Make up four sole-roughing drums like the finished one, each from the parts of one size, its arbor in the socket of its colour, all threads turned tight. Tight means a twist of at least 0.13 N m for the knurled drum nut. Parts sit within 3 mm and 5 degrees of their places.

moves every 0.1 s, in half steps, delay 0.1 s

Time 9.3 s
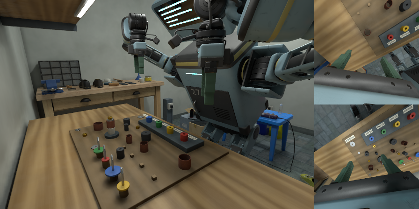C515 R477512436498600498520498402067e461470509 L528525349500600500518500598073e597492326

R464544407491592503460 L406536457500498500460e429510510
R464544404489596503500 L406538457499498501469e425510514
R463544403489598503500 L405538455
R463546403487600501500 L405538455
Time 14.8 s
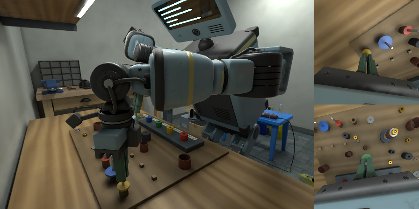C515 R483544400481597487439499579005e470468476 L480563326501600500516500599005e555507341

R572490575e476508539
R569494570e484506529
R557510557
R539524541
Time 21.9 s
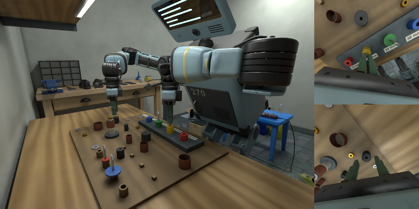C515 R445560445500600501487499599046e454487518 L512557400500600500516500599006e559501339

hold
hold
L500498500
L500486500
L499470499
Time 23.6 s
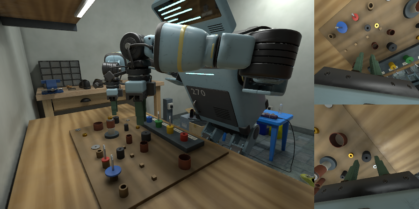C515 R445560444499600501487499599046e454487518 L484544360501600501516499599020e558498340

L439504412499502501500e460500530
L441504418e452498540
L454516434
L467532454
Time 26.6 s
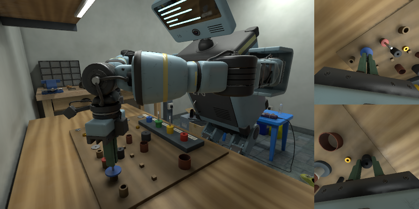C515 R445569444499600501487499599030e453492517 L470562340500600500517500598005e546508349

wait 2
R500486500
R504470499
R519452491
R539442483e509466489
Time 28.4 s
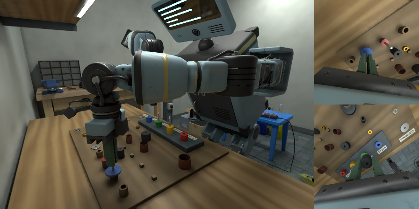C515 R498539418499600501487499599030e466468485 L470562340500600500517500598005e546508349

R520524489
R507524496
hold
R500504500
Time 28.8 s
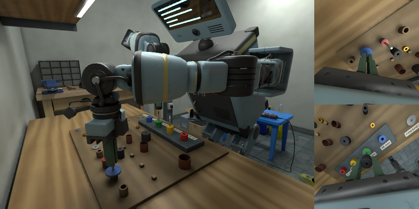C515 R501543416500600501487499599030e466470482 L470562340500600500517500598005e546508349

hold
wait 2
R496508501
R496516501
R497520503
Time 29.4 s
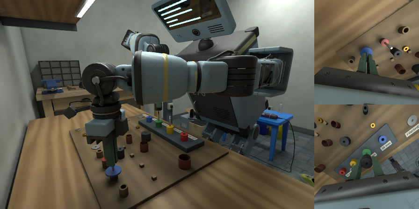C515 R500545416500600501487499599030e466471482 L470562340500600500517500598005e546508349

R499520501
R500514500
hold
hold
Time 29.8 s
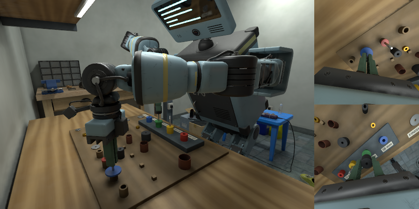C515 R500548417500600501487499599030e465472481 L470562340500600500517500598005e546508349

hold
R500508500
R500520500
R500534500
R500540500
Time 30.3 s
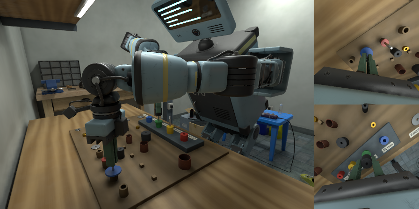C515 R500552417500600501487499599030e465474480 L470562340500600500517500598005e546508349

R500534500
R499522501
hold
R500504500500500500512
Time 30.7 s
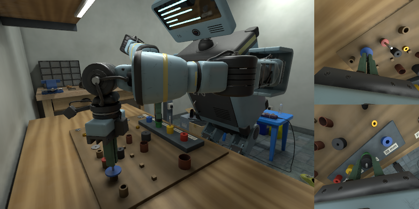C515 R500557417500600501487499599030e464476479 L470562340500600500517500598005e546508349

hold
hold
hold
R500496500 L500498500
R500484500 L500488500
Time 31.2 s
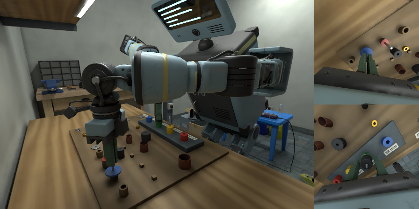C515 R500557417500600501487499599042e464476479 L470562340500600500517500598005e546508349

R500468500 L499472501
R496446501 L500448506e503468503
R484430501e508466526 L504432513e503458503
R458440502 L509440538
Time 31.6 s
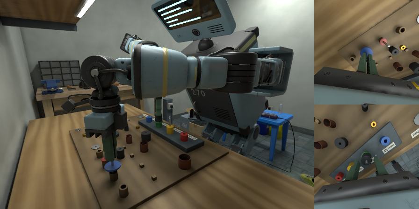C515 R499549417500600501487499599042e465472482 L470555340500600500517500598005e547502349

R428464505 L514462564
R402484507500502500500 L516482587
R389492509 L519490601
R388496510 L521492607
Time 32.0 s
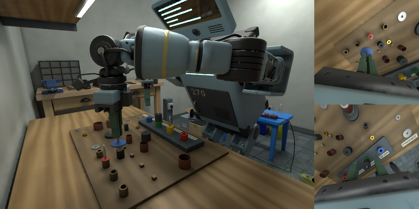C515 R483541418500600500488500599042e461473491 L473548355500600499517501598005e549499347

R387494509 L521492607e494486506
R389494509 L521492607
R395498509 L521492607
R414512508 L520494608
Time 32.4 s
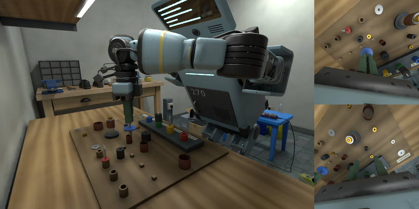C515 R459540420500600500488500599042e458478496 L478546378500600500517500599005e548497349

R439526506 L520492605
R467530501 L520492605e475484532
R490526498e499506496 L521492604
R500516500 L521492607
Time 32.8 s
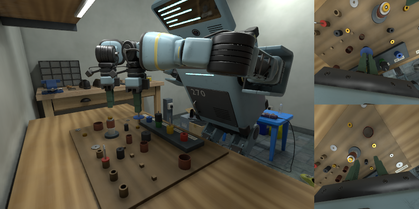C515 R448546421500600501488499599042e456483496 L482545401500600500517500599005e543494355

L520490605
L520496602
L517498594
L515512574
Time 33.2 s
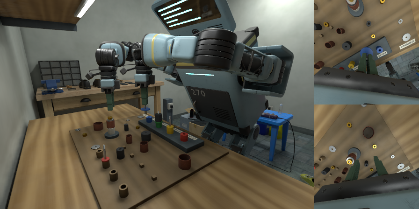C515 R448547421500600500488500599042e457482496 L487543423500600500517500598005e536492366

L510528551
L505532526
L500524508
L500514500
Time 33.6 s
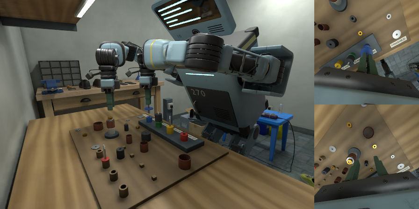C515 R448547421500600500488500599042e457482496 L488548432500600500517500598005e533495370

hold
L500500500
hold
hold
L499508499
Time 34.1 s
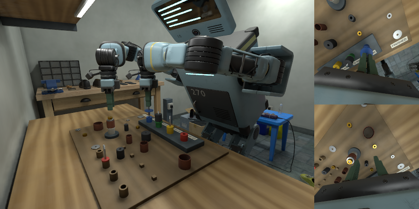C515 R448547421500600500488500599042e457482496 L488549433500600500517500598005e533496369

L497516500
L499520501
L500518500
hold
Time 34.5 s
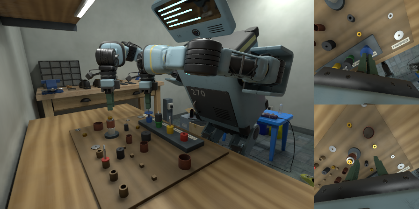C515 R448547421500600500488500599042e457482496 L488553433500600500517500598005e533498369

L500506500
L500500500
hold
hold
L500508500
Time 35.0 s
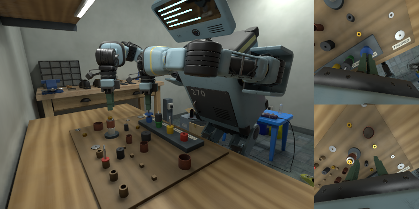C515 R448547421500600500488500599042e457482496 L488553433500600500517500598005e533498369

L500516500
L500518500
L500514500
L500508500
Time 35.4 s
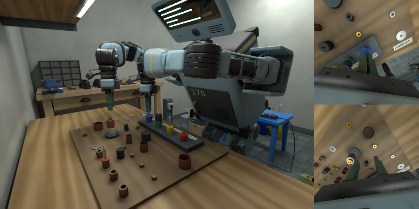C515 R448547421500600500488500599042e457482496 L488556433500600500517500598005e532500369

L500504500500500500511
hold
hold
hold
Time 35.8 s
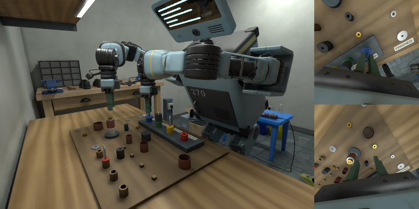C515 R448547421500600500488500599042e457482496 L488557433500600500517500599016e532500369

L500498500
L500486500
L500470500
Re500500500 L499450496e504468502
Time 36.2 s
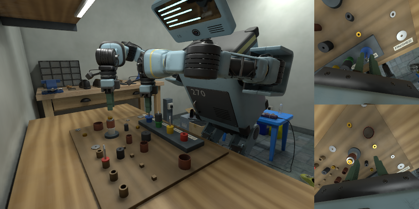C515 R448547421500600500488500599042e457482496 L488554433500600500517500598016e533499369

L496436487500500500504
L487448463
L479472437
L470490413
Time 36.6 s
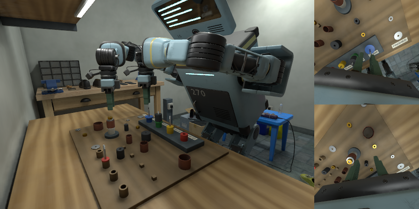C515 R448547421500600500488500599042e457482496 L486545427500600500517500598020e534494368

L466498400
L466502397e524504464
L464502396e521504469
L464500396e519504474
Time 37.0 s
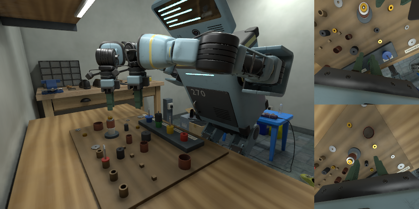C515 R448547421500600500488500599042e457482496 L478544403500600500517500598020e540495358

R501500499500500500510 L466502397e516504479
R512500492 L464502396
R527500482 L464502396
R552498467 L464502399
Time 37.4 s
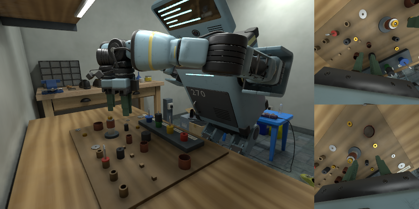C515 R450547419500600500488500599052e457482495 L470544381500600500517499598020e542497355

R575500454 L464502399
R589500443 L466502400
R595500437 L468506406
R596500439e533486430 L475520427
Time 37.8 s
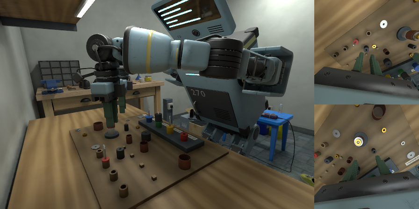C515 R468547408500600501488499599052e461480483 L463545360500600501517499599020e540499358

R593502441e539484430 L480532450
R580510448e534496437 L488534476
R563524459 L495528491
R539546474 L497514500
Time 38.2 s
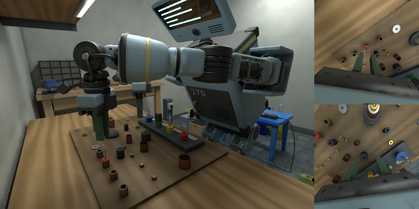C515 R485549396500600501488499599052e468479469 L461551353500600500517500598020e537502361

R517560489
R504554499
R500534500
R500516500
